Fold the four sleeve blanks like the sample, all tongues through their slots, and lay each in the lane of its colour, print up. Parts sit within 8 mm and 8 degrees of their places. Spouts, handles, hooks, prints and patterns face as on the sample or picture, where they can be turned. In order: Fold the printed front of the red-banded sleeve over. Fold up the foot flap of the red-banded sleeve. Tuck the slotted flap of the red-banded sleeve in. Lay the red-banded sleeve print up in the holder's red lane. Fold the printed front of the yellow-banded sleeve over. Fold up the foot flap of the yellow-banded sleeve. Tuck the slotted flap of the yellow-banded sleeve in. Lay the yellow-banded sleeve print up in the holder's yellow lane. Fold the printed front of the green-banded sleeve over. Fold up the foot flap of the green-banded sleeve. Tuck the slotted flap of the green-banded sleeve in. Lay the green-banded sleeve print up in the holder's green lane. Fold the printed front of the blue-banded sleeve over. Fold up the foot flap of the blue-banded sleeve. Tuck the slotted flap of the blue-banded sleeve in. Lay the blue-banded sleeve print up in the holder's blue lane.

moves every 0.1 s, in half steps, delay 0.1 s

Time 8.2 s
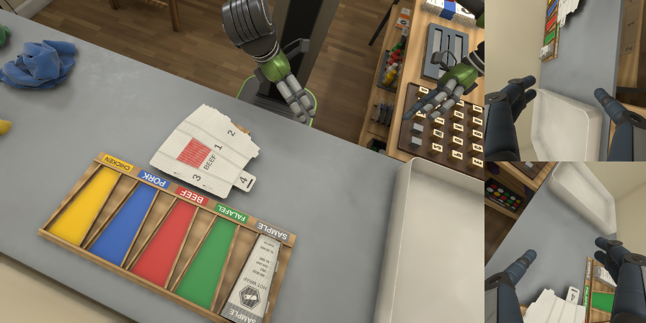C564 R549622343565560453499439421089t500446646i512553647m488553647e511564441 L623624346433548444520585549089t500554645i512448647m488448647e618575444

R621454501476474475500 L576450562456502507500
R621454501475474473500 L574450563455500506500
R612456501478476474500 L569452562457500502500
R602460503480478477500 L563456556461498500500
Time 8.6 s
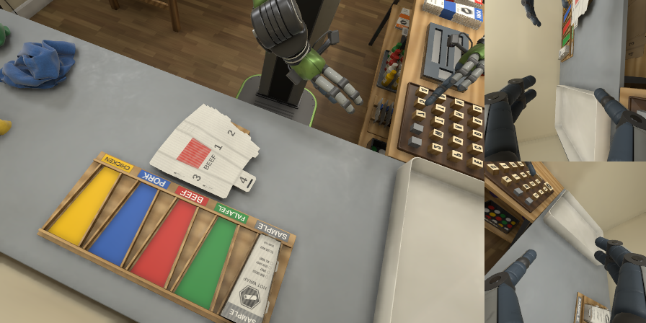C564 R570614342580542457500428430089t500446646i512553647m488553647e516563440 L636615356431529434516595525089t500554645i512448647m488448647e613575451

R580468502483484482500 L548466546468498500500
R558476503488488488500 L534476534477498500500
R534484503493494492500 L519484521486498499500
R515492503495496496500 L509490511
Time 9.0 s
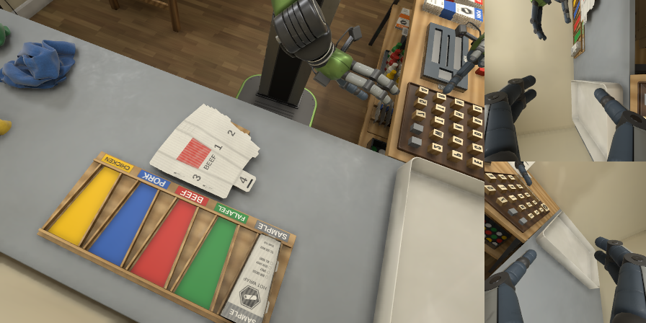C564 R584608343587530462499422437089t500446646i512553647m488553647e520562437 L644610363432517429516598508089t500554645i512448647m488448647e610575452

L501494506496500500500
L500498504
R499498503
hold
